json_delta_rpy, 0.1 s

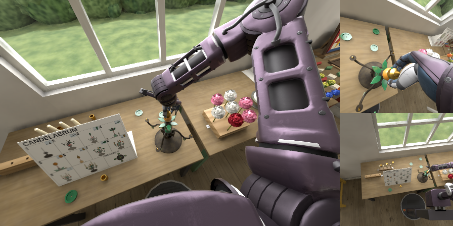R 430 -65 304, -22 16 -96, 75 -59 -28, 30, tips 13 17 104, 20 60 105, 4 60 105, -8 36 47, -18 35 42. Base. Camera 122 -15 754, 56 -11 -82, -19 -98 0

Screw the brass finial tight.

{"arm": {"rotation": {"roll": -0.1, "pitch": 0.1, "yaw": 12.1}, "grip": 0.39, "ring": {"ring_x": 0.0, "ring_y": -1.1, "ring_z": 2.5}, "little": {"little_x": -0.5, "little_y": -0.7, "little_z": 1.8}}}
